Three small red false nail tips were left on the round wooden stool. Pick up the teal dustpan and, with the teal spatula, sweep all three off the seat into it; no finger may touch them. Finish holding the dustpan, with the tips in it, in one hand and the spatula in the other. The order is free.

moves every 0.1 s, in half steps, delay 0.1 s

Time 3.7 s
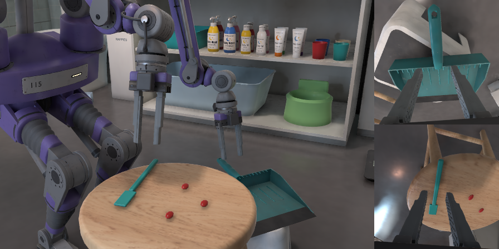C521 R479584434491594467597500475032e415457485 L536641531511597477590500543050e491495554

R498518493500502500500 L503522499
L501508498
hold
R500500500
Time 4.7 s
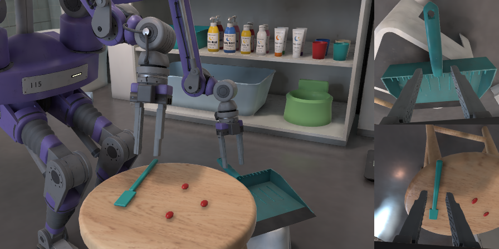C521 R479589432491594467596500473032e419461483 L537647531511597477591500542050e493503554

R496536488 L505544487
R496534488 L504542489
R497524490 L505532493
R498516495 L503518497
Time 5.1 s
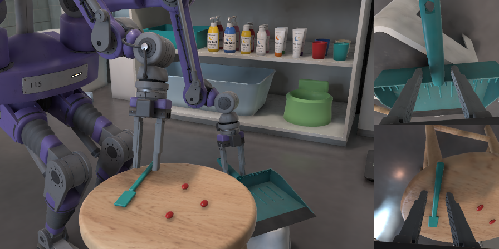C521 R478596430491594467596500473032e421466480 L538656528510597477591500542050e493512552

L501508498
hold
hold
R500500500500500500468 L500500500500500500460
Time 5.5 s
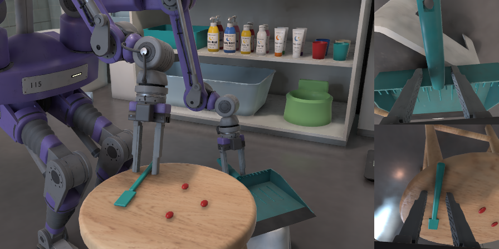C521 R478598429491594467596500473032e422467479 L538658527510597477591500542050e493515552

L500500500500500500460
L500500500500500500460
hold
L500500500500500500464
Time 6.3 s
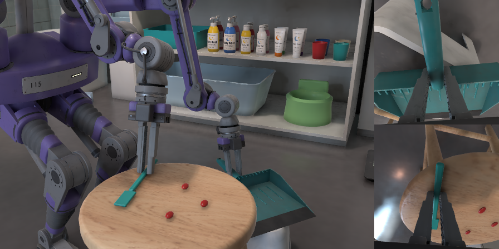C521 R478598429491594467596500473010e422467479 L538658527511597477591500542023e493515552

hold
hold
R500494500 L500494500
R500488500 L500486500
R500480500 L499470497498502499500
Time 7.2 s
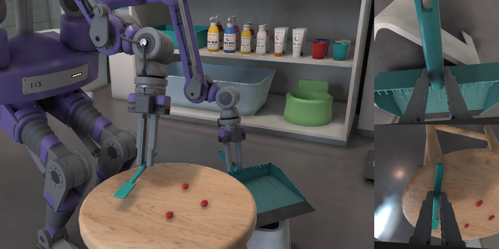C521 R478593429491594467596500473010e420464480 L537650526509597476593500537023e493507552

R490496486500476500500 L491434462494534498500
R488500481500470500500 L489434460494536498500
R488500476500466500500 L488432459494536498500
R486500474500464500500 L487432461494534498500
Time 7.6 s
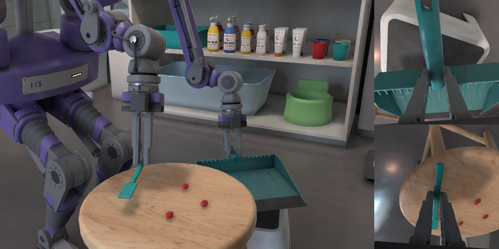C521 R476591426497594466599500490010e417462480 L535635519504596472599500514023e489494550

R486500475500464500500 L489432462494534500500
R486500474500464500500 L489432462494536500500
R486498474500464500500 L487434461494536500500
R487498472500464500500 L488438463496532500500
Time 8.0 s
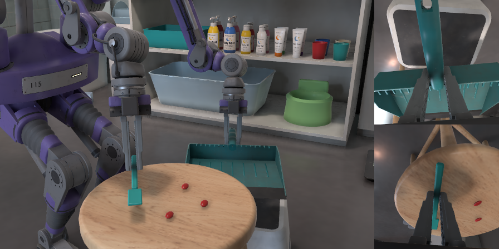C521 R473591420507594467598500520010e413460477 L532619509495595469599500483023e483481549

R488500470500464500500 L490446469496528500500
R488500468500462500500 L494462476496520500500
R487500467500462500500 L497476486497510501500
R487500467500464500500 L498488495497504501500
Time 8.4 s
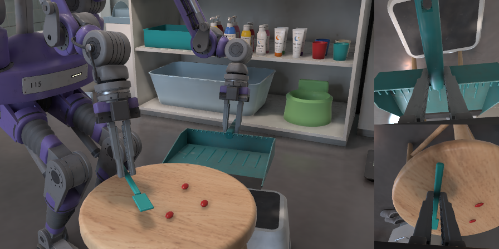C521 R470591414515594470590500543010e411459474 L530610504489594469594500466023e481476549

R488500468500464500500
R491498467500464500500
R492498465500464500500
R490500464500464500500
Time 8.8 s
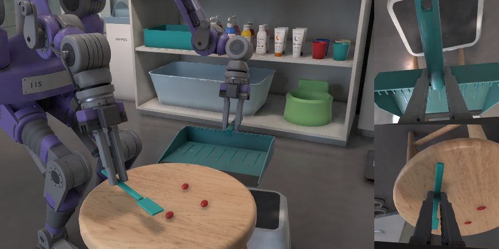C521 R468591407522594475575500566010e408460470 L530608503488594468593500464023e480475549

R490500464500464500500
R492500463499462502500 L501498498497500501500
R494500464499464502500
R494500466500466500500 L500500500
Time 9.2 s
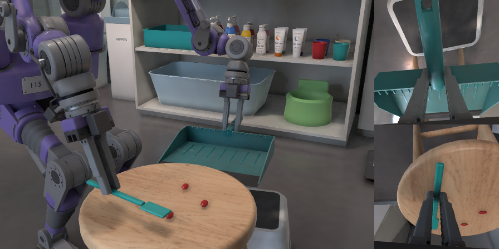C521 R466591399528594482554500584010e406462465 L530608503488594468593500464023e480475549

R497498469500470500500
R498500478500478500500
R499500487500488500500
R498500495500494500500 L500498500
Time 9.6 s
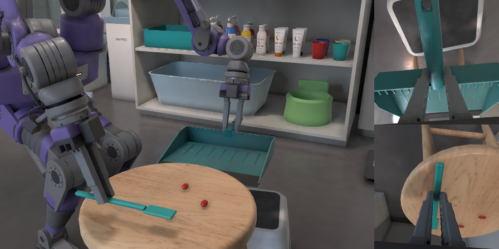C521 R465591393531594488535500594010e404465461 L530608503488594468593500464023e480475549

hold
R500500500
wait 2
R500506500 L496498492
R500514500 L489498483
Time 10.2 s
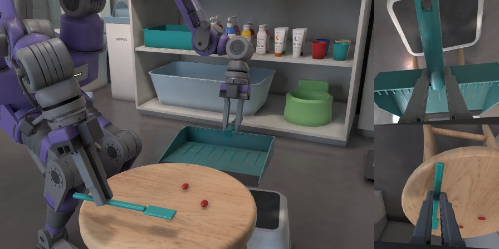C521 R465591392531594489533500595010e404465461 L530608503488594468593500464023e480475549

R500522500 L482498468
R500528500 L479498454
R501522503 L479500447
R504512508 L480500450
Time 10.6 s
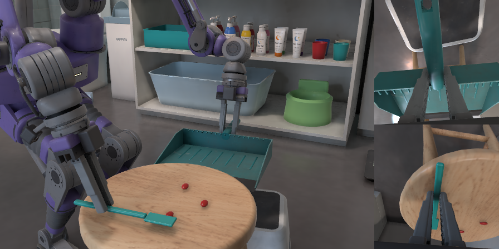C521 R465595392531594489533500595010e405468459 L527608496488594468593500464023e479475546

R506504519 L486498463
R510502531 L490498475
R515500544
R518500554
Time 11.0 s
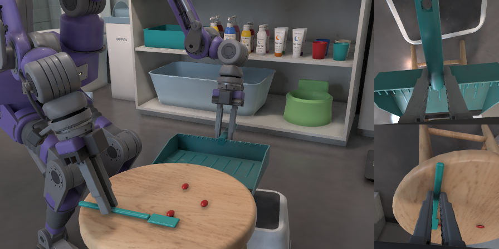C521 R466597396531594489533500595010e407468460 L523608488488594468593500464023e477476542

R520500561 L500498500
R521498563
R521500563
R521500563502500501500
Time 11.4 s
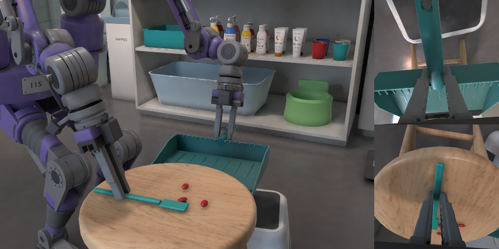C521 R470597408531594489533500595010e409465465 L523608488488594468593500464023e477476542

R522500562
R522500562
R519500563
R521500563
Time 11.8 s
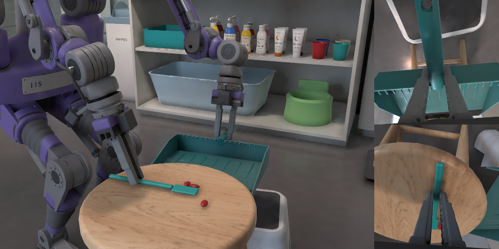C521 R475597422531595489533500594010e411463470 L523608488488594468593500464023e477476542

R521500563
R522500562
R520500561
R519500558
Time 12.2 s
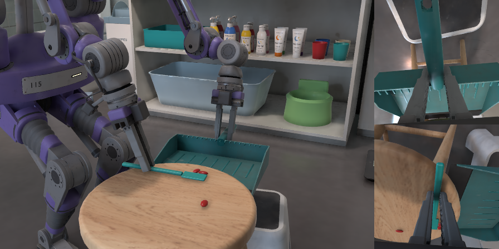C521 R480597435531595489533500594010e414461475 L523608488488594468593500464023e477476542

R516498549
R513498535
R508492518
R503486497500498500500
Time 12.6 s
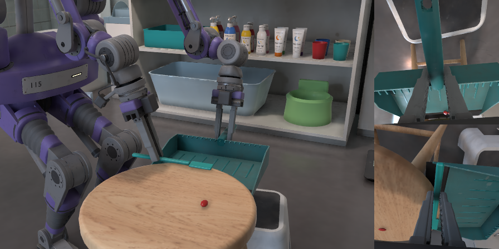C521 R483597446531595489533500595010e415460480 L523608488488594468593500464023e477476542

R499480461500494500500
R495478428500492500500
R493486404501490498500
R495496393501488498500
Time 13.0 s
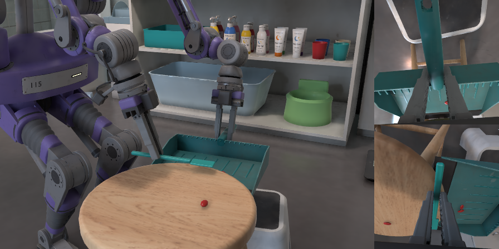C521 R483593439531595491529500596010e413459478 L523608488488594468593500464023e477476542

R496500390498488499500
R497500388498488499500
R495500387500488500500
R496502392500488500500
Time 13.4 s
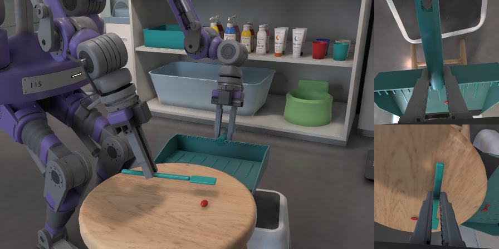C521 R482592415532595494520500598010e411464468 L523608488488594468593500464023e477476542

R496510413498490499500
R499518440498492499500
R500520470
R500518494
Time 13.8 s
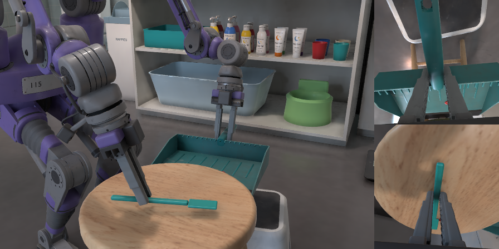C521 R482595396532595496512500599010e411473460 L523608488488594468593500464023e477476542

R500510513
R501504526
R504500540
R508500554
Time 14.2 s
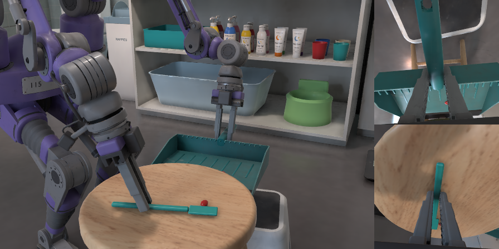C521 R482597398532595496512500599010e412474460 L523608488488594468593500464023e477476542

R508500563
R508500565
R508500565
R508500565
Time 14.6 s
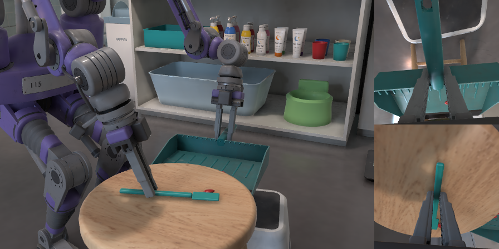C521 R483597410532595496512500599010e413470465 L523608488488594468593500464023e477476542

R508500565
R507498567
R507498567
R508500565
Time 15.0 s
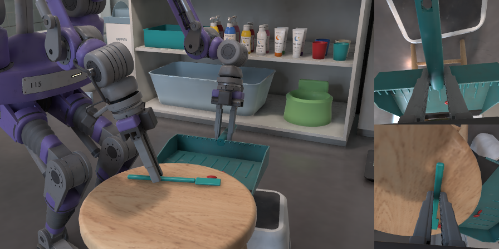C521 R485597424532595496512500599010e414466470 L523608488488594468593500464023e477476542

R506500558
R505500549
R504498534
R503492520
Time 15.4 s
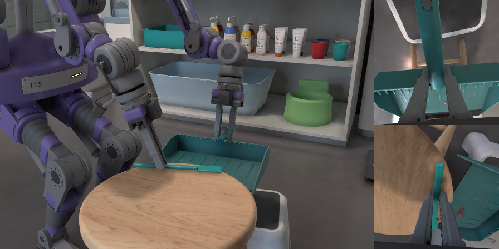C521 R487597437532595496512500599010e415463475 L523608488488594468593500464023e477476542

R501476509
R500460504
R499462502
R500472500
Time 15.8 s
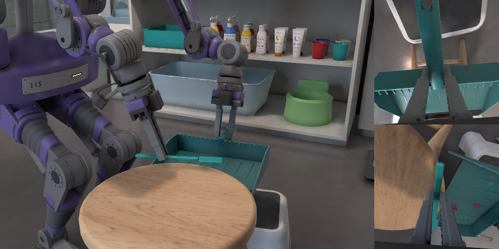C521 R487592440532595496512500599010e413459477 L523608488488594468593500464023e477476542

R501486498
hold
hold
R498496495 L502498507
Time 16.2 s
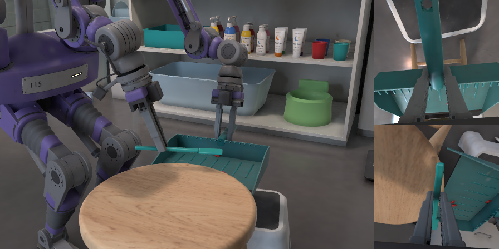C521 R487588440532595496512500599010e411457479 L523608488488594468593500464023e477476542

R495494490 L506498517
R491490478 L512498532
R487486467 L517498545
R486482463 L519498552
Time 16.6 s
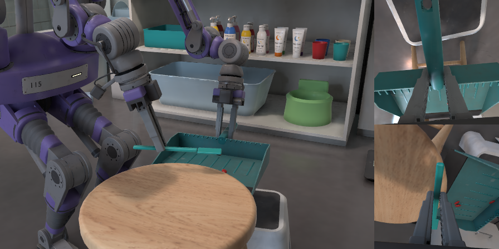C521 R486587437532595496512500599010e410456478 L525608491488594468593500464023e478476544

R487482465 L518498549
R490488475 L514498537
R494492483 L511500523
L505500510
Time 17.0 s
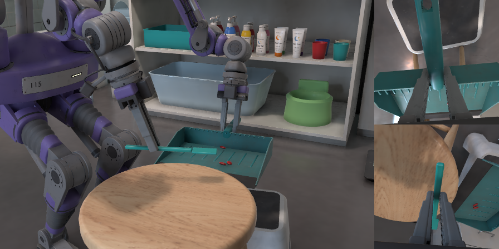C521 R483584430532595496512500599010e408455477 L528608501488594468593500464023e480475548

hold
hold
hold
hold
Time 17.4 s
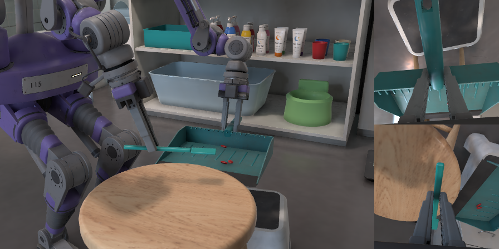C521 R483583429532595496512500599010e408455477 L529608503488594468593500464023e480475549

hold
hold
hold
hold
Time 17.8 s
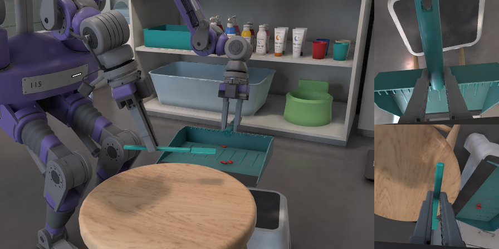C521 R483583429532595496512500599010e408455477 L529608503488594468593500464023e480475549

hold
hold
hold
hold
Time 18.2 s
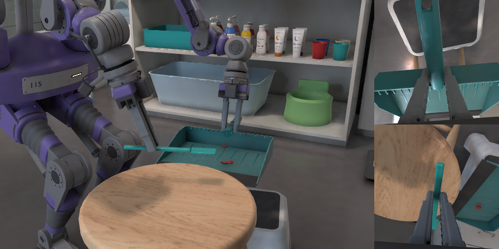C521 R483583429532595496512500599010e408455477 L529608503488594468593500464023e480475549

hold
hold
hold
hold
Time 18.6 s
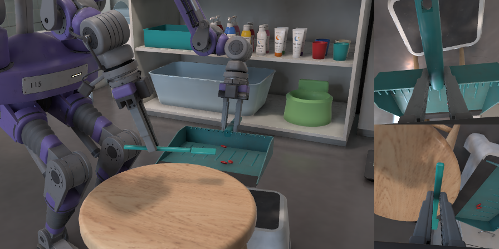C521 R483583429532595496512500599010e408455477 L529608503488594468593500464023e480475549

done
